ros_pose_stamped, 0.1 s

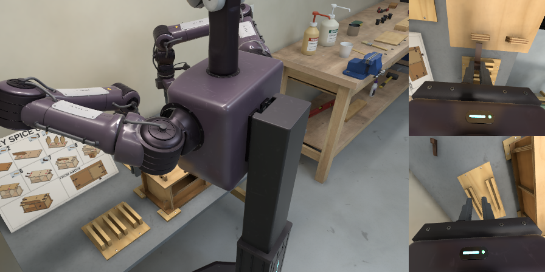R 483 -270 209, 0 0 -100, -87 50 0, 20. L 333 89 167, 0 0 -100, -98 19 0, 11. Base. Camera -313 605 901, 46 -66 -60, -82 -57 -1
right_pose: {position: {x: 0.4833, y: -0.2701, z: 0.2087}, orientation: {x: -0.501, y: 0.865, z: 0.002, w: 0.000}}
right_gripper: {position: 0.0198}
left_pose: {position: {x: 0.3333, y: 0.0893, z: 0.1671}, orientation: {x: -0.636, y: 0.772, z: 0.001, w: 0.002}}
left_gripper: {position: 0.0109}
base: {forward: 0.0000, left: 0.0000, turn_left: 0.000}

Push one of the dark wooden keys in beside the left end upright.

right_pose: {position: {x: 0.4832, y: -0.2703, z: 0.2087}, orientation: {x: -0.501, y: 0.865, z: 0.001, w: 0.000}}
left_pose: {position: {x: 0.3332, y: 0.0892, z: 0.1656}, orientation: {x: -0.636, y: 0.772, z: 0.001, w: 0.002}}
left_gripper: {position: 0.0000}
base: {forward: 0.0000, left: 0.0001, turn_left: 0.000}
